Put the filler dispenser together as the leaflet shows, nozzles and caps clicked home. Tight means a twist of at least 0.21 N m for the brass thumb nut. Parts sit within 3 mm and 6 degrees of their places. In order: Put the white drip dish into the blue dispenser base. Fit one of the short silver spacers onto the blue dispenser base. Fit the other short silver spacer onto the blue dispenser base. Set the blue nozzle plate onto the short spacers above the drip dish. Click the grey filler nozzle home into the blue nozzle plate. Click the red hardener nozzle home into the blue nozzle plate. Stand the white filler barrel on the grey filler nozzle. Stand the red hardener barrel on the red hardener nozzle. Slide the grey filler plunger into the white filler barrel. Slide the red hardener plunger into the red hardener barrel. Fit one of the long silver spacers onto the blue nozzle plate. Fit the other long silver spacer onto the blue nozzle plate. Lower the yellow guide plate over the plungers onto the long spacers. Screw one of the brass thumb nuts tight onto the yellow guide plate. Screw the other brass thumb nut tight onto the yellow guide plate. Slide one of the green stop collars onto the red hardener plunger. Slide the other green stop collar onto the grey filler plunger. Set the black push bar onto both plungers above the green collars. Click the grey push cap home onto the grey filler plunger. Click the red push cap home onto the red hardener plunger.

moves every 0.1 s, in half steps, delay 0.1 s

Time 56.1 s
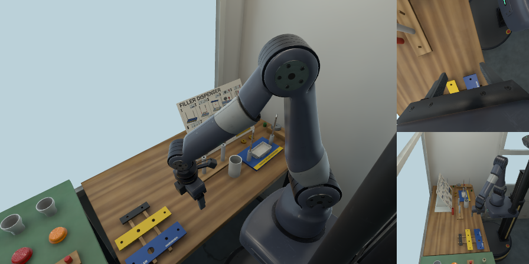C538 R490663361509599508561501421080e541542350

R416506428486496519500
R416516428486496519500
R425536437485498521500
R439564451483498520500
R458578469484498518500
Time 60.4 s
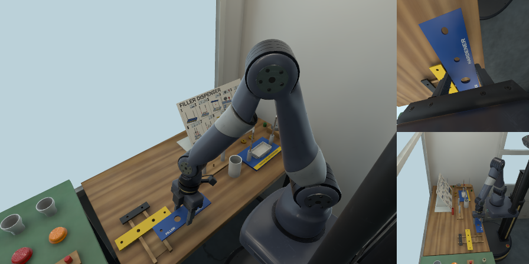C538 R486672355480597484564500423057e540543355

R584460562
R584460562
R584460562
R584460562
R582460560
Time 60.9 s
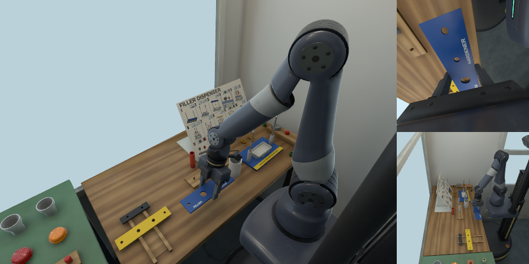C538 R506663371480597484564500423057e558538356

R584460562
R584460562
R584460562501498498500
R584460562
R583460563
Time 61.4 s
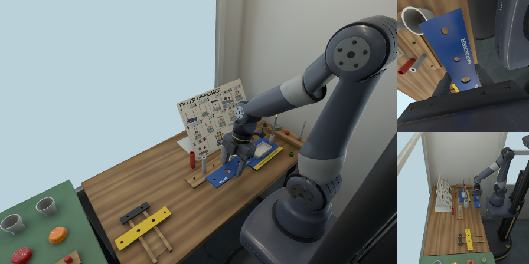C538 R531651389481597484565501424057e575535348

R581460562
R580462564
R581464569
R580468574
R576472578
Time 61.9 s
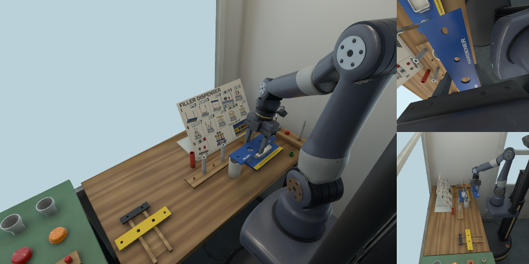C538 R550642404481597485565501424057e577535347

R571480582500498500500
R564488589
R553500596
R543510601
R534520602
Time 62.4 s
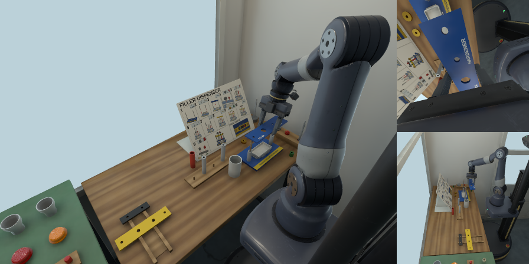C538 R568639430481597484566500424057e578538369

R527526599
R519524586
R514518565
R507510535
R502502511
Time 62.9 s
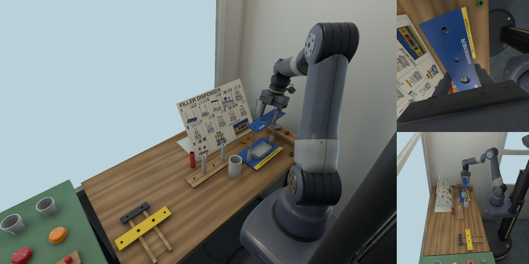C538 R573644449481597484566500424057e579544386

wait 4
R498500499
hold
hold
R500498497
hold
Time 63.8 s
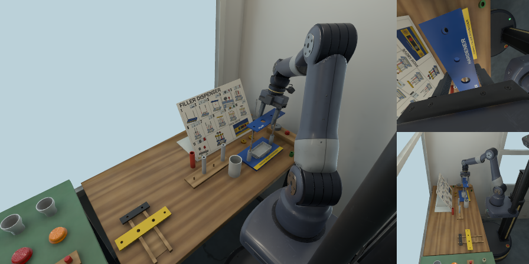C538 R573645450481597484566500424057e579545387

hold
R501508498500500500490
R501516496
R500520497
R501520498
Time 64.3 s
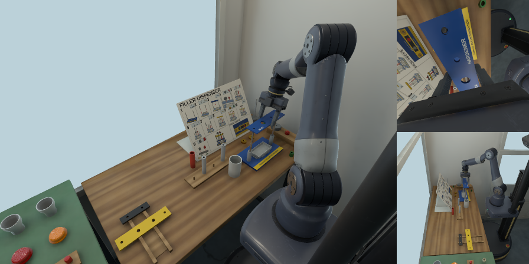C538 R572647450482597485566500424057e579545388

R501520498
R501516498
R501510498
hold
R501508498498500499500
hold
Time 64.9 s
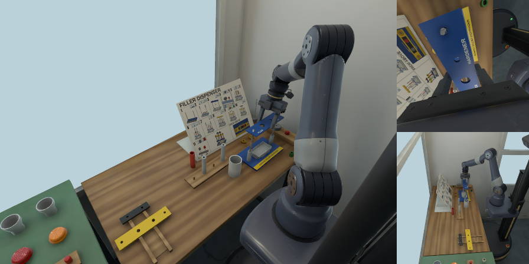C538 R572650450481597485566501425057e580546390

R501506498
R501502498
R501498498
R500502500
R500508500
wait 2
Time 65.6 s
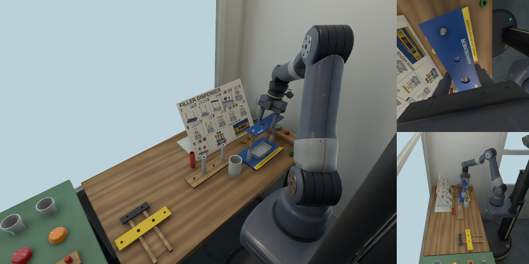C538 R572650450482597484566500424057e579546390

R500502500
R500498500
R500502500
R500508500
hold
hold
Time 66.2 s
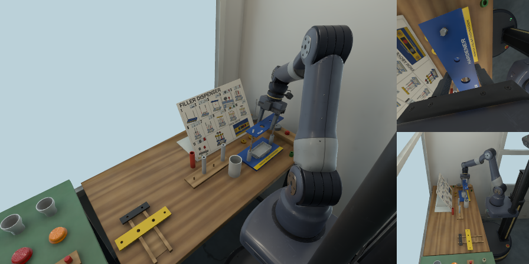C538 R572652450482597484566500424057e579547391

R501498498
hold
R500502500
R500526500
R501554498
R501570498501500498500
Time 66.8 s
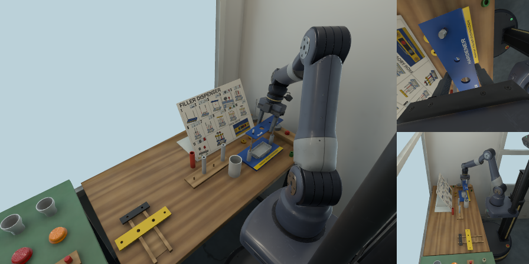C538 R572656450482597484566500425057e580547392

R500574500
R500574497
R501568498
R501550498
R501532498
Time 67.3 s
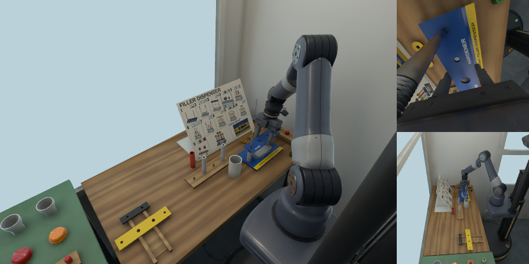C538 R572677450482597484566500425057e580556405

R501514498
hold
hold
R500502500500500500515
hold
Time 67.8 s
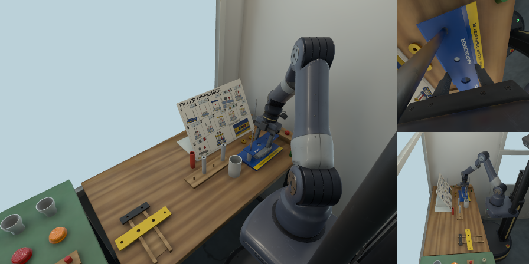C538 R573679450482597484566500425059e580557406

hold
R500498497
R503480500500498500500
R506450505501496498500
R511422505502492497500
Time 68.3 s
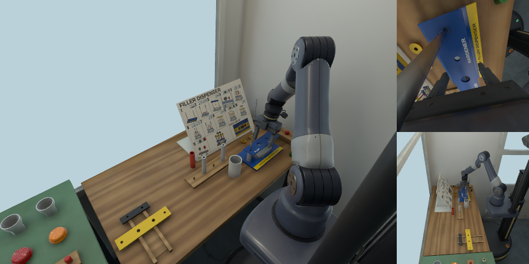C538 R573676450482597484566500425072e580557405

R514406505504484495497
R521402508505480496500
R535406513505480496500
R552416521504480495500
R566424529504478495500
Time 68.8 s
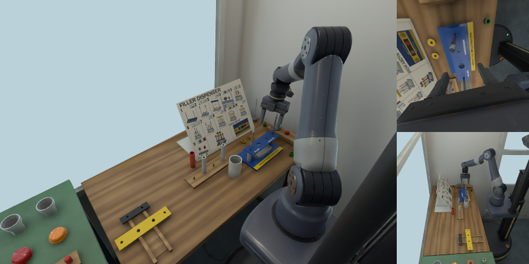C538 R580651453489598486577500436069e580548392

R572442540505480496500
R573458556506480495500
R563478573506478495500
R549498586507478498500
R535522590507480498500
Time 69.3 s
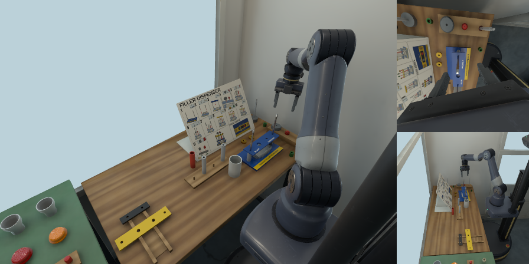C538 R598639468495599490588499453069e586550395

R527542589508480496500
R518562577508480496500
R513580559508480496500
R509592542507480498500
R504598528508480499500
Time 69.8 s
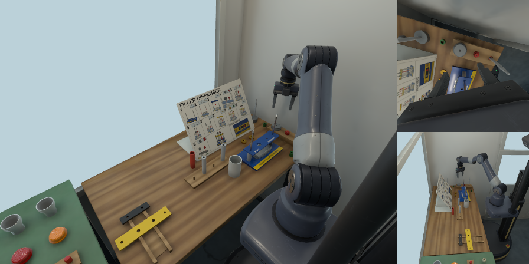C538 R604654489499600495596499471069e589566413

R503594517508480499500
R502582507508482499500
R502556501506488499500
R500524497
hold
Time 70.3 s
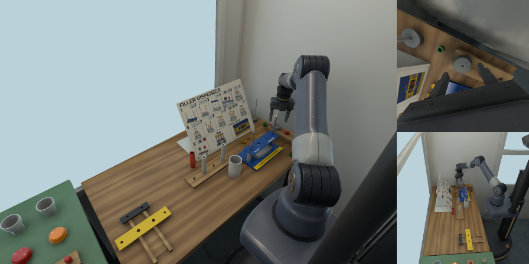C538 R604675493500600500599500486069e591575421

hold
hold
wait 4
R500518500
R500538500
R498542499
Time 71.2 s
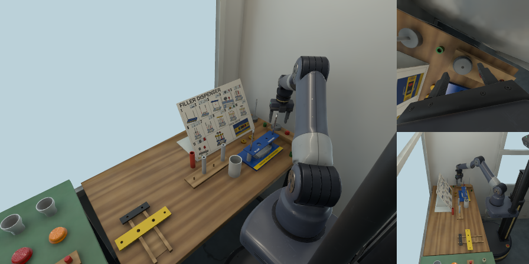C538 R604680493501600500599500485069e591578422

R500532497
R500516497
hold
hold
R501498498501500498460
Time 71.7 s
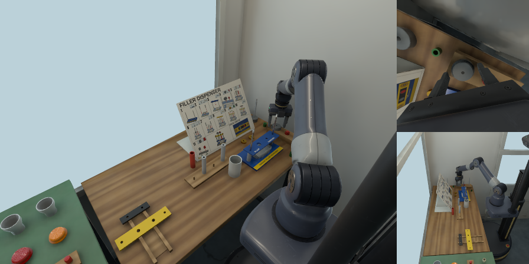C538 R604684493501600500599500485069e591580423

R501498498501500498460
R498498499500500500460
R498498499500500500460
R501498498500500500490
R501498498502500501490
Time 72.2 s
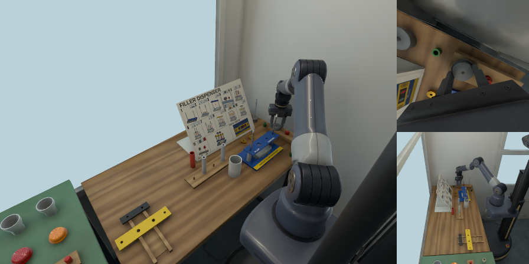C538 R604684493501600501599499485046e591580423

R500498497502500501490
R500500497500500500490
hold
hold
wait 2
R498474499500500500506
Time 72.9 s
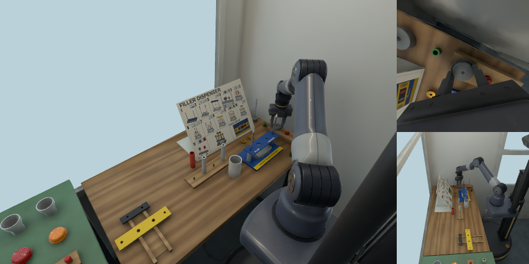C538 R604684493501600501599499485046e591579423

R498446499
R500420500
R501406498500500500506
R501396496
R498392493
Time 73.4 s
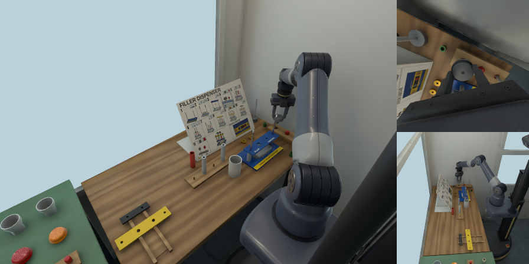C538 R604666493501600501599499485047e590572419

R497394488
R496396482
R494396471
R490402456
R485420437
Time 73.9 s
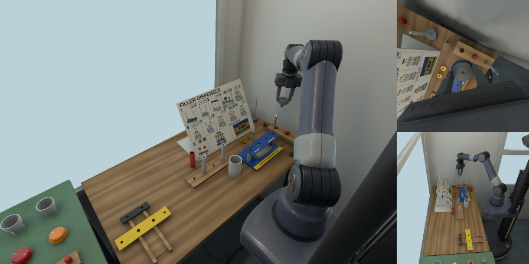C538 R603635486501600501599499485047e588557405

R479436420
R472462410
R463486406
R449512411
R438534422
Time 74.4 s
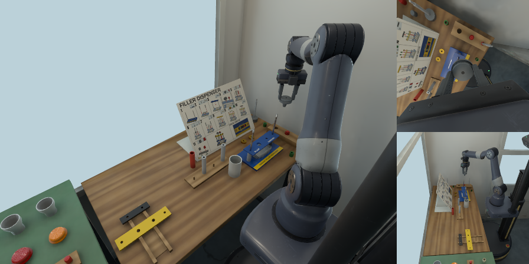C538 R595627465501600501599499485047e584545387

R432550440
R433560453
R432570460
R435576467
R443580473
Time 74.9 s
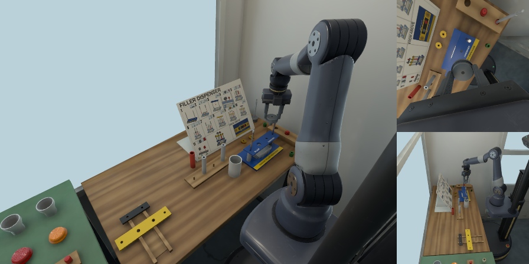C538 R577643451501600501599499485047e577541378

R455582477
R472574484
R484558491
R494532495
R498510499502500501500
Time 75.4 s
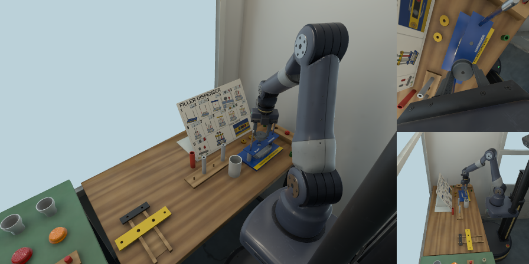C538 R568662446501600501599499485047e573544386

hold
hold
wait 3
R502500501
hold
hold
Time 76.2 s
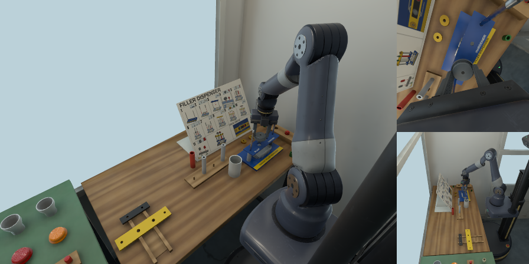C538 R568663447500600501599500485047e573545387

hold
R501508498500500500490
R501518498
R501524498
R500522500
R500522500
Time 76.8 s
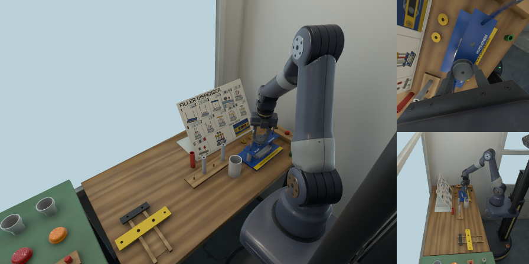C538 R568668447500600501599500485046e573546390

R500522500
R500522500
R501522498
hold
hold
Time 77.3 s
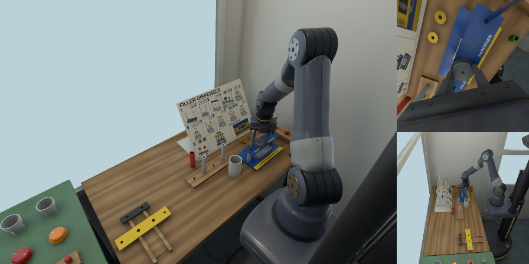C538 R568673447501600501599500485046e573549394

hold
R500508500
R500514500
R500520500
R501526498
R501530498
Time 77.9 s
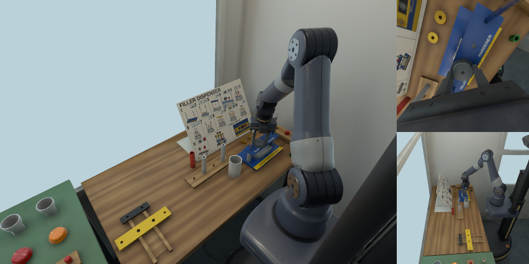C538 R568673447500600502599500485046e573549394

R501530498
hold
R501526498
R501520498
R501510498
R501504498
R501500498
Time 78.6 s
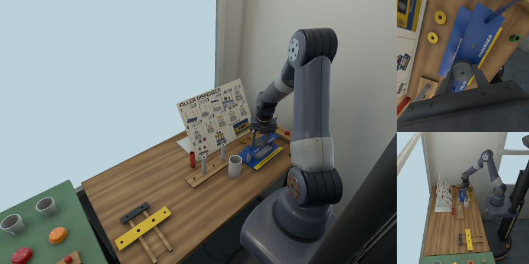C538 R568673447500600501599500485046e573549394

R501498498
hold
hold
R500498500498500499516
hold
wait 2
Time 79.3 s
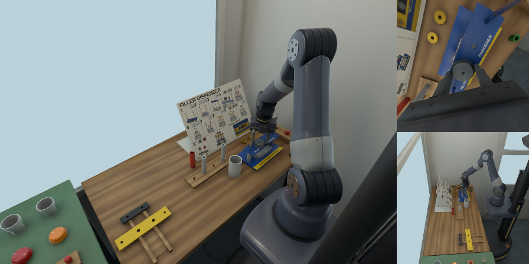C538 R568673447501600501599499485062e573549394

R501492498
R501478498
R500472500500496500500
R498478499500492500500
R500488497499492502500
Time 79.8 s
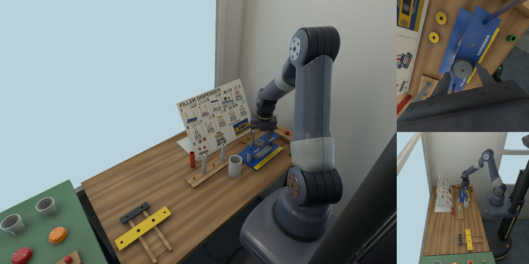C538 R568669447501600501599499487062e573547391

hold
R500498500500500500500
hold
hold
R501500498500500500460
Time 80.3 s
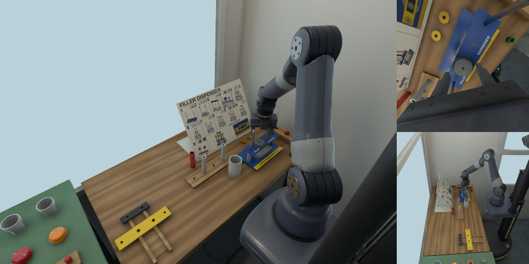C538 R568668447501600500599499490062e573547391

R501500498500500500460
R501500498500500500460
R500500500500500500460
R500500500500500500461
hold
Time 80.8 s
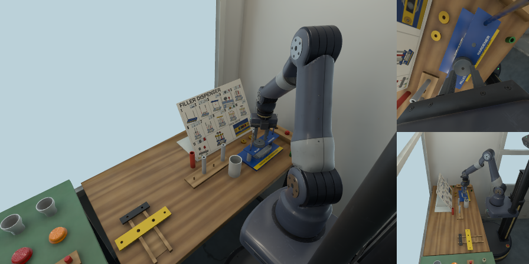C538 R568668447501600500599499490025e573547391

hold
hold
hold
hold
R501504498
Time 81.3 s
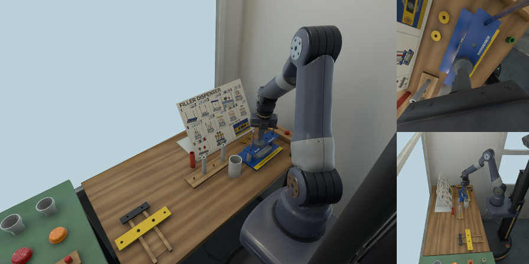C538 R568668447501600500599499490000e573547391

R501514498
R501518498
R500514500
R500508500
hold
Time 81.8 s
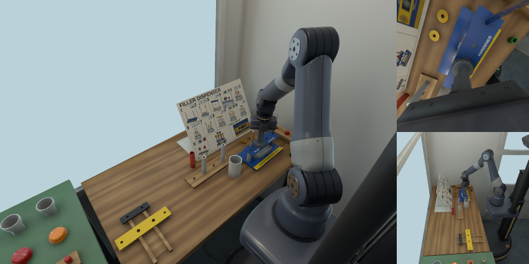C538 R568671447501600500599499490000e573548393

hold
R501508498
R501516498
R501522498
R501528498
R501530498
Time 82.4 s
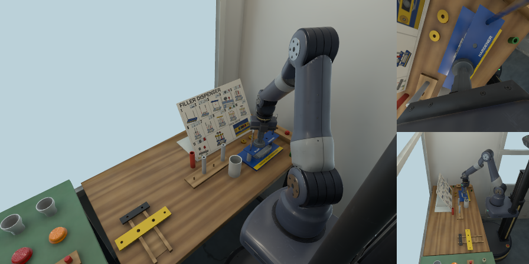C538 R568671447500600501599500490000e573548393

R501532498
R501534498
R501532498
R501524498
R501516498
R501508498
R501502498
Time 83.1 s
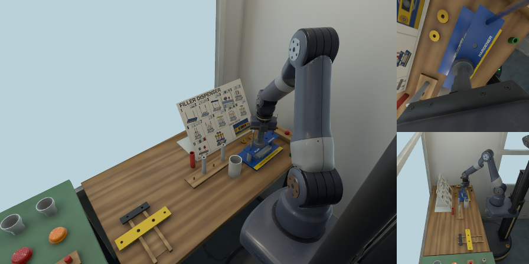C538 R568671447500600500599500490000e573548393

hold
hold
R508472499500496500500
R523446499500492500540
R550444502500486500500
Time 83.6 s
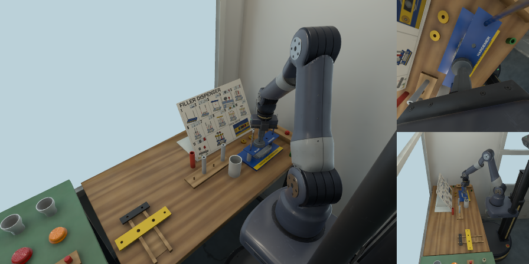C538 R571665447500600500600500493000e574546389

R578460505500480500500
R592472510500478500500
R597478514500478500500
R593486521500480500500
R592490533501478498500
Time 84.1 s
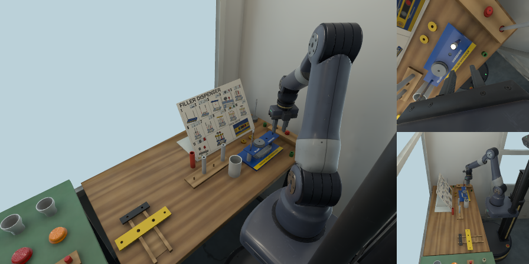C538 R594658450500600500599500512040e584545387

R583500549501478498500
R571508562500478500500
R554520575500478500500
R540530581501478498500
R529546576501480498500
